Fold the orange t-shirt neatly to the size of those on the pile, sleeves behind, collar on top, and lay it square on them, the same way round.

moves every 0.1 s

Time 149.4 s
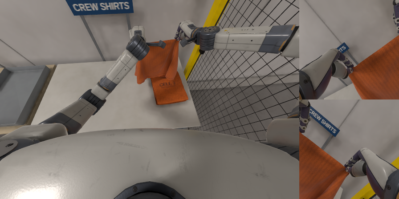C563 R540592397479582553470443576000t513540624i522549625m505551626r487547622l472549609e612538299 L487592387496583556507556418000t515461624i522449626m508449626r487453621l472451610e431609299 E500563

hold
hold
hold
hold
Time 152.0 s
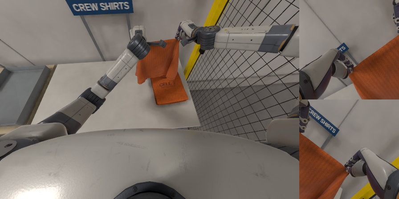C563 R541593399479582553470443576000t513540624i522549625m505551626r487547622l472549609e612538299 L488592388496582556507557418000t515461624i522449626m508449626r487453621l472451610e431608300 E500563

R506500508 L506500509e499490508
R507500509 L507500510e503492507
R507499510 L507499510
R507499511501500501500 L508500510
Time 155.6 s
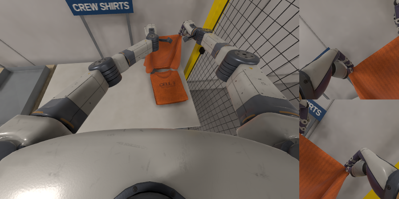C564 R556611441478577560474436572000t513540624i522549625m505551626r487547622l472549609e577571317 L504611432496576564504564424000t515461624i522449626m508449626r487453621l472451610e456579317 E500563

hold
hold
hold
R500499500
hold
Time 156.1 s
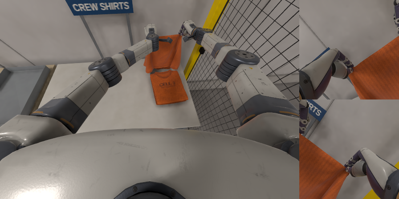C564 R556611441478577560474436572000t513540624i522549625m505551626r487547622l472549609e577571317 L504611432496577564504564424000t515461624i522449626m508449626r487453621l472451610e456579317 E500563

hold
hold
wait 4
R501502497 L500503498
R501505494 L500505495
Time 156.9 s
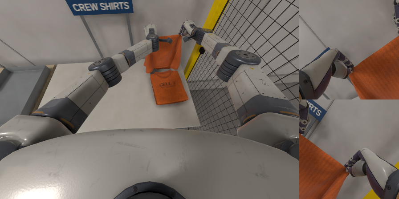C564 R557611441478577560474436572000t513540624i522549625m505551626r487547622l472549609e578571316 L504611432496577564504564424000t515461624i522449626m508449626r487453621l472451610e456579317 E500563

R502507492 L501508492e491503499
R501508492 L502508491500501500500e490501501
R501509491 L501509491e490502500
R501510489 L500510490499500500500e491503500
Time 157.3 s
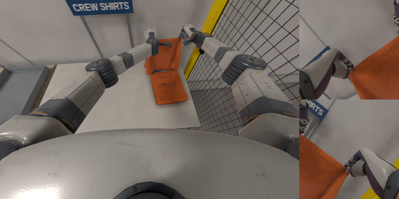C563 R557615437478577560474436572000t513540624i522549625m505551626r487547622l472549609e584574314 L504615428497576564504564424000t515461624i522449626m508449626r487453621l472451610e452580317 E500563

R501509488499500500500 L501510488
R502509486 L502509487499500500500
R502508485 L503508485
R503507484 L503507484499500500500
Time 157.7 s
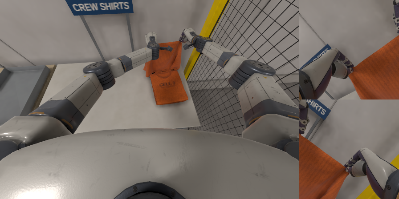C564 R558619432478577560474436573000t513540624i522549625m505551626r487547622l472549609e591576310 L505619423497577563504564423000t515461624i522449626m508449626r487453621l472451610e448583316 E500563

R503507483499500499500 L502507482
R503505482 L503506482
R503506480 L503505481499500500500
R504505480 L503505481
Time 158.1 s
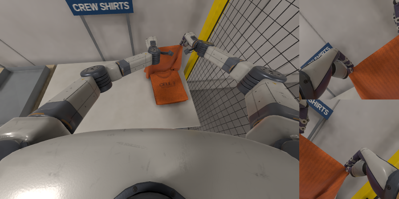C564 R559621424479578559473437573000t513540624i522549625m505551626r487547622l472549609e600578304 L506621415497578562504563422000t515461624i522449626m508449626r487453621l472451610e444587315 E500563

R504504480 L504504480
R504504481499499500500 L504504480e491504498
R503505481 L504505480499500500500
R503506481 L503506481
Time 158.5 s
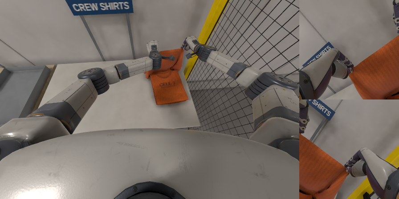C563 R560623417479578558473438574000t513540624i522549625m505551626r487547622l472549609e607580298 L508623407497578562504562422000t515461624i522449626m508449626r487453621l472451610e440589314 E500563

R503507482 L503507483
R503507483499500500500 L503507483499500500500
R503507484 L503507484
R502507485 L503508485
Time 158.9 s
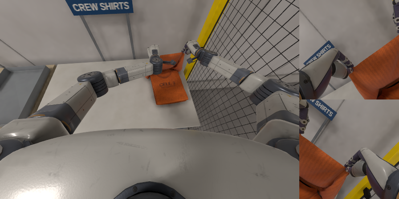C563 R562626410479579558473439574000t513540624i522549625m505551626r487547622l472549609e611582293 L509626400497579561504561421000t515461624i522449626m508449626r487453621l472451610e438592312 E500563

R503508486 L502508486
R502507487 L502508487499500500500
R502507488 L501507489
R501507489499500499500 L502506490
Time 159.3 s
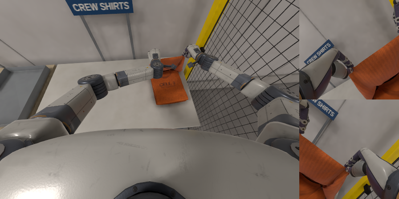C563 R562629405479579557473439574000t513540624i522549625m505551626r487547622l472549609e614585288 L510629395497579561504561421000t515461624i522449626m508449626r487453621l472451610e437595310 E500563

R502506491 L502506490e499501499
R502504493 L502505492
R501503495 L501502495
R500501498 L500501498
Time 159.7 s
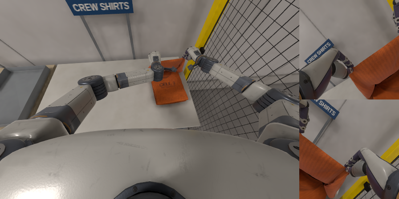C563 R563631402480580557472440575000t513540624i522549625m505551626r487547622l472549609e615586285 L510631393497579561504561421000t515461624i522449626m508449626r487453621l472451610e437595310 E500563

hold
R500500500
L500500500
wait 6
Re499505498
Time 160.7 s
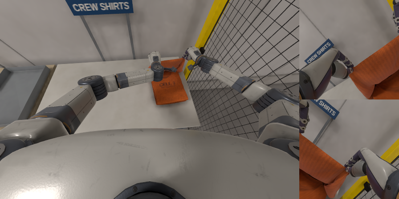C564 R563631402479580557472440575000t513540624i522549625m505551626r487547622l472549609e615586285 L510631393497579561504561421000t515461624i522449626m508449626r487453621l472451610e437596310 E500563

Re498509496
hold
Re497509496
Re496510496
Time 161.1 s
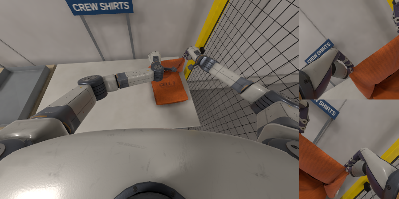C563 R563630402480580557472439575000t513540624i522549625m505551626r487547622l472549609e614589284 L510630393497579561504561421000t515461624i522449626m508449626r487453621l472451610e437595310 E500563

Re496511495
Re495511496
Re495512496
Re494513495
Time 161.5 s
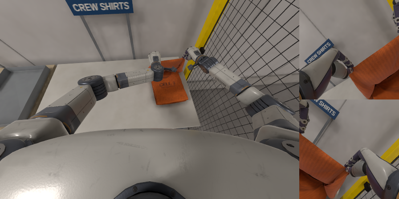C563 R563631402479580557472440575000t513540624i522549625m505551626r487547622l472549609e612594282 L510631393497579561504561421000t515461624i522449626m508449626r487453621l472451610e437596310 E500563

Re492515495
Re489518494
Re487520494
Re484523493
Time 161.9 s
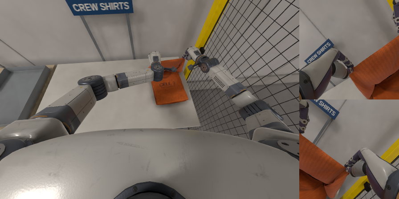C563 R563631402479580557472440575000t513540624i522549625m505551626r487547622l472549609e608601280 L510631393497579561504561421000t515461624i522449626m508449626r487453621l472451610e437595310 E500563

Re480525493
Re479524494
hold
R500500500500500500500
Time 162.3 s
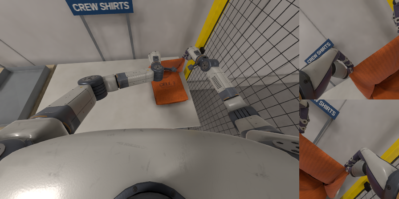C563 R563630402479580557472440575000t513540624i522549625m505551626r487547622l472549609e601609278 L510631393497579561504561421000t515461624i522449626m508449626r487453621l472451610e437595310 E500563

hold
hold
hold
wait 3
R500500499 L500500499
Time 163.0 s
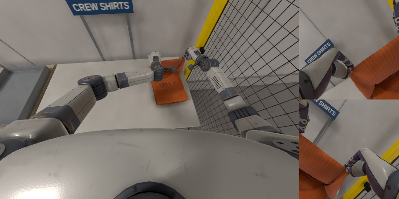C563 R563630402479580557472440575000t513540624i522549625m505551626r487547622l472549609e601609278 L510630393497579561504561421000t515461624i522449626m508449626r487453621l472451610e437595310 E500563

R501502496 L501502496
R502505493 L502505493
R502507490 L503507490499500500500
R502508488 L503507488
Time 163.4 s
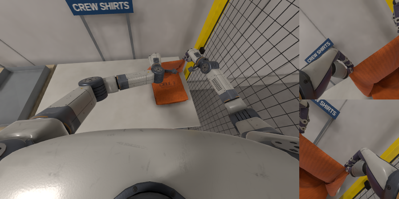C564 R564632399479580557472440575000t513540624i522549625m505551626r487547622l472549609e602610276 L511632390497580560504560420000t515461624i522449626m508449626r487453621l472451610e437597309 E500563

R502508487 L503508486
R502510486 L502510485
R503511485 L502511485
R503512483 L503511484
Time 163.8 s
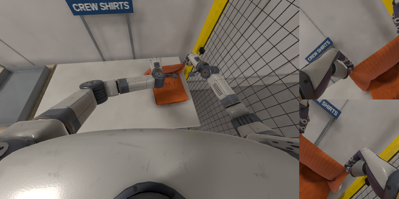C564 R565636393479580557472439575000t513540624i522549625m505551626r487547622l472549609e604611270 L512637384497580560504560420000t515461624i522449626m508449626r487453621l472451610e436600307 E500563

R503512483 L503512483e501506495
R503512483499500500500e503505484 L503512483e501505495
R503512483e503505484 L503513483499500500500
R503514483e504504484 L503514483
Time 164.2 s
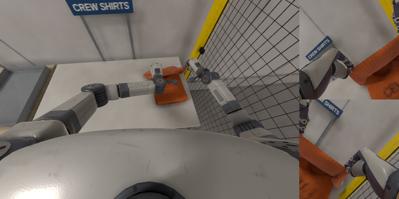C563 R566642386479580556472440575000t513540624i522549625m505551626r487547622l472549609e606613264 L513642377497580559504559420000t515461624i522449626m508449626r487453621l472451610e436603305 E500563

R503513484 L503512484
R503513484 L503512484
R502512485 L503512484
R502512486 L503511486
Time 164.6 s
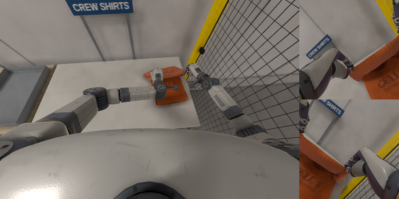C563 R567647380479580556472440575000t513540624i522549625m505551626r487547622l472549609e607614258 L514647371497580559504559420000t515461624i522449626m508449626r487453621l472451610e437606302 E500563

R502511487 L503511487499500500500
R502509489499500499500 L502510489
R502509490 L501509490
R501506492 L501507492
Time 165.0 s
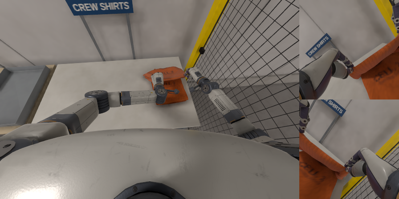C564 R568651376480581556472441576000t513540624i522549625m505551626r487547622l472549609e608614254 L515651366497581559504559419000t515461624i522449626m508449626r487453621l472451610e438609300 E500563

R501504495 L500504495
hold
L500500500
hold
L500500500
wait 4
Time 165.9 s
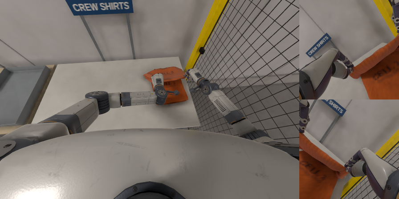C563 R568652375480581555472441576000t513540624i522549625m505551626r487547622l472549609e609614253 L515652366497581559504559419000t515461624i522449626m508449626r487453621l472451610e438610299 E500563

R499496501 L499496501
R498492502499499501500 L498492502500499500500
R497490502 L497489503e497494505
R497489503 L497489503e496493506
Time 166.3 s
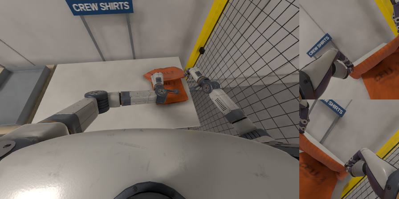C563 R567649376479581555472441576000t513540624i522549625m505551626r487547622l472549609e609614254 L515649366496581559505559419000t515461624i522449626m508449626r487453621l472451610e437609300 E500563

R496489503 L497488503
R496487503 L496488503
R497486503500500499500 L496486504499500499500
R496485503 L496485504
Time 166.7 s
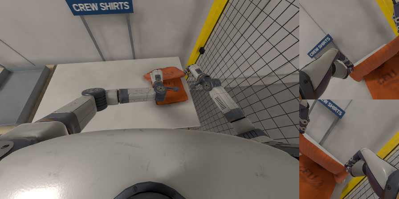C564 R566644377479581554472442576000t513540624i522549625m505551626r487547622l472549609e607615255 L513644368497581558505558419000t515461624i522449626m508449626r487453621l472451610e435606302 E500563

R495484504 L495484504
R495484504 L495484504
R495483505499500500500 L495484504
R495482504 L495483504e494491507
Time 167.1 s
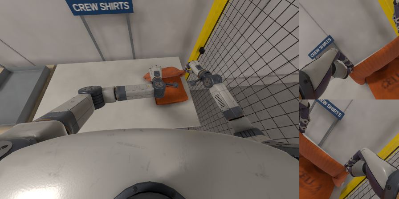C564 R564638379480582554471442576000t513540624i522549625m505551626r487547622l472549609e605616256 L511638369497582558505558419000t515461624i522449626m508449626r487453621l472451610e432604303 E500563

R494482504 L494482504499500500500
R494481504 L494481504
R493480503500501500500 L493480505
R493479502 L492480505500501501500
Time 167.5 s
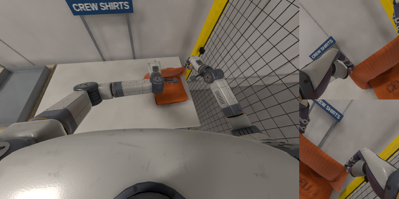C564 R561630380480582554472443577000t513540624i522549625m505551626r487547622l472549609e603617259 L509630371497582557505557418000t515461624i522449626m508449626r487453621l472451610e429601305 E500563

R492480500499502500500 L491479505499502500500
R492479499499503500500 L491478506499504500500
R491479496499505500500 L490478508499506500500e482485505
R491478495500506499500 L489478509500507500500e480483505
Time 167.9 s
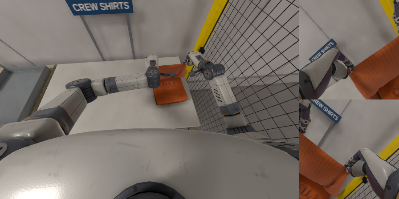C564 R558622380482583554475444579000t513540624i522549625m505551626r487547622l472549609e599619261 L505622374500583556500556417000t515461624i522449626m508449626r487453621l472451610e423596307 E500563

R490478492500507499500 L488478510500508500500e478482504
R490478490499508500500 L488479510500509500500e476483502
R488479487499509500500 L488479511499510500500e475482501
R487479486499510500500 L488479512499511500500e474481500
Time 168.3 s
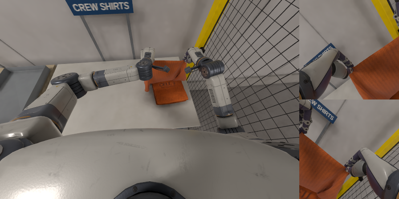C563 R554613376488583554484444581000t513540624i522549625m505551626r487547622l472549609e590624261 L501613378506583555490556418000t515461624i522449626m508449626r487453621l472451610e414589308 E500563

R485480485500510499500 L487480512499512500500e474480499
R483480484500511499500 L487481511499513500500e475479498
R481481481499511500500 L487481510500514499500e474479496
R480481480499512500500 L487481510500514499500
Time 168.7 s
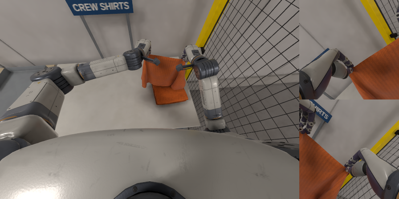C564 R548606369497583555496445583000t513540624i522549625m505551626r487547622l472549609e578629262 L496606383516583553476555420000t515461624i522449626m508449626r487453621l472451610e404581308 E500563

R478483480499512500500e474504507 L487483508499514500500
R477485480499512500500e486499511 L487484508499514500500
R476486480499511500500e495496516 L488486507500514500500
R476488480499511500500e497494520 L488489505500513500500
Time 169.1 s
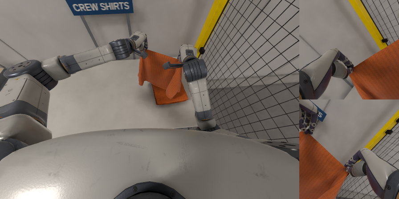C563 R540599361506584554510446583000t513540624i522549625m505551626r487547622l472549609e570629266 L492599386526584548460554426000t515461624i522449626m508450626r487453621l472451610e396572306 E500563

R474489480499511500500e496492523 L488490504500512500500
R473491480499510500500e493491523 L488491503499512500500
R473493481499509499500e484494519 L488492501499511500500
R475495483499509500500e474498512 L488494500499510500500
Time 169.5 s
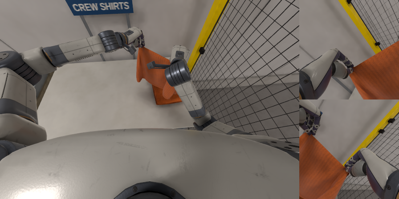C564 R529595353513584552522446581000t513540624i522549625m505551626r487547622l472549609e567626274 L487596387533584542448554433000t515462624i522449626m508450626r487453621l472451610e390562304 E500563

R476497484499508500500e470500507 L489497498499509500500
R476498484499507500500e471500505 L489497498500509500500
R478499485499506500500 L490499497500508500500
R480500487499506500500 L489500497500506501500
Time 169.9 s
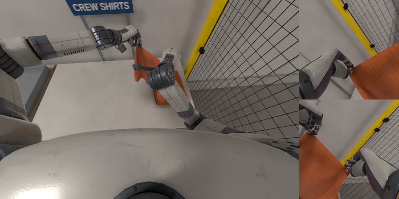C563 R520595347519585550530447579000t514540624i522550625m505551626r487547622l472549609e556626277 L483595386538584538441554440000t515462624i522449626m508450626r487453621l472451610e387551303 E500563

R481502488499505500500 L490502496499505501500
R482503489500504500500 L490502496499504500500
R484503490500503500500e492497505 L490503496500504500500
R486503491499502500500e498493512 L490503495500503500500
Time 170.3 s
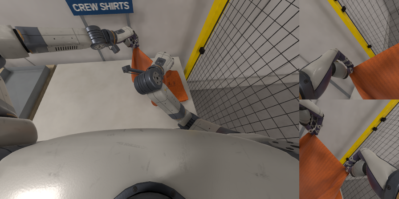C563 R513595342521585549535447577000t514540624i522550625m505551626r487547622l472549609e549626277 L479596384540585535437553444000t515462624i522449626m508450626r487453621l472451610e387541302 E500563

R487503493499502500500e500493513 L491503495500502501500
R488503494e497495508 L491504495
R489503494e495498503 L491503495499501500500
R491502494e493500499 L492503495499501500500
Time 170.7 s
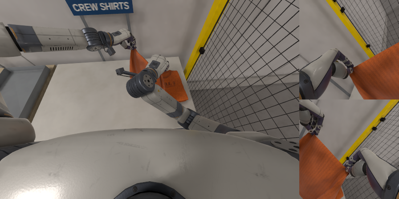C564 R508597340522585548536447577000t514540624i522550625m505551626r487547622l472549609e548623280 L475597382540585534435553445000t515462624i522449626m508450626r487453621l472451610e386537300 E500563

R495501496 L496501496
hold
R500500500
hold
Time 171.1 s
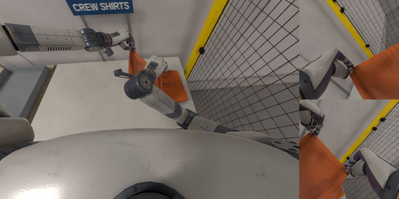C563 R506597339522585547536448577000t514540624i522550625m505551626r487547622l472549609e547624280 L474598381540585533435552445000t515462624i522449626m508450626r487453621l472451610e386536300 E500563

hold
hold
L499499500
R500500499 L499499500
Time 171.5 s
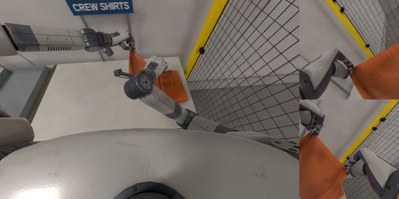C563 R506597339522585547536448577000t514540624i522550625m505551626r487547622l472549609e547624280 L474598381540585533435552445000t515462624i522449626m508450626r487453621l472451610e386536300 E500563

L499499500
R500501500
hold
hold
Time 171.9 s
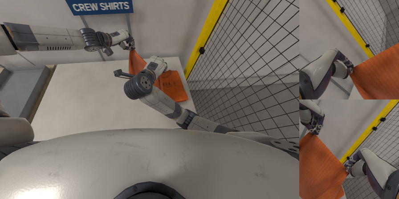C563 R506597339522585547536448577000t514540624i522550625m505551626r487547622l472549609e547624280 L474597381540585533435552445000t515462624i522449626m508450626r487453621l472451610e386536300 E500563

hold
hold
hold
B500501500
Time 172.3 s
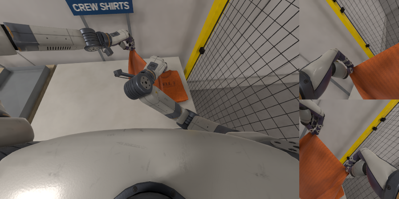C563 R506597339522585547536448577000t514540624i522550625m505551626r487547622l472549609e547624280 L474597381540585533435552445000t515462624i522449626m508450626r487453621l472451610e386536300 E500563

B499503499
B499507498
R499499499 B499512497
B499517496
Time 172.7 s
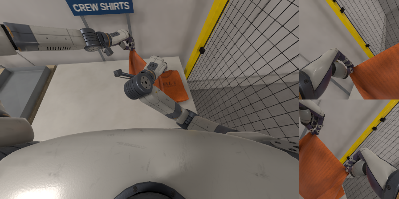C563 R506597339522585547536448577000t514540624i522550625m505551626r487547622l472549609e546624280 L473597381540585533435552445000t515462624i522449626m508450626r487453621l472451610e385536300 E500563

B498521495
B497525494
B497529493
B496533492
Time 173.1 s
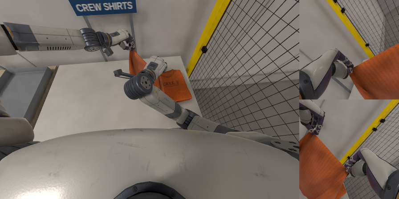C563 R506597339522585547536448577000t514540624i522550625m505551626r487547622l472549609e546624280 L474597381540585533435552445000t515462624i522449626m508450626r487453621l472451610e385536300 E500563

B495537491
B495542490
B495546489
B494549488
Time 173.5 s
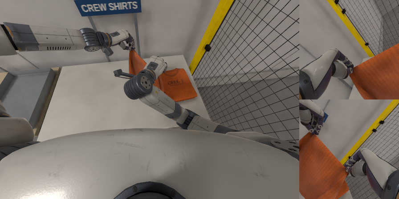C563 R506597339522585547536448577000t514540624i522550625m505551626r487547622l472549609e546624280 L474597382540585533435552445000t515462624i522449626m508450626r487453621l472451610e385536300 E500563

B492553487
B491555487
B490559486
B489562485
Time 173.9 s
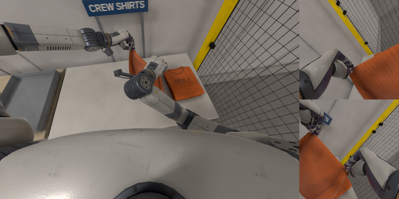C563 R506597339522585547536448577000t514540624i522550625m505551626r487547622l472549609e546624280 L474597381540585533435552445000t515462624i522449626m508450626r487453621l472451610e385536300 E500563

B489564485
B487567484
B485569483
B485570483
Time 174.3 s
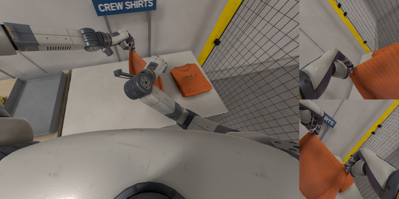C564 R506597338522585547536448577000t514540624i522550626m505551626r487547622l472549609e547624279 L474598381540585533435552445000t515462624i522450626m508450626r487453621l472451610e386536300 E500563

B484571483
B482572482
B480574482
B479575482
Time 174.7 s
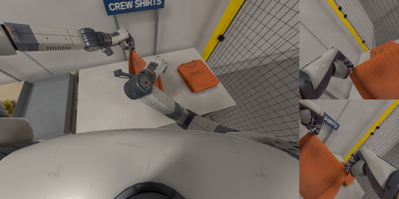C564 R506597339522585547536448577000t514540624i522550626m505551626r487547622l472549609e546624280 L474597381540585533435552445000t515462624i522450626m508450626r487453621l472451610e385536300 E500563

B479575482
B478574482
B476573482
B476572482
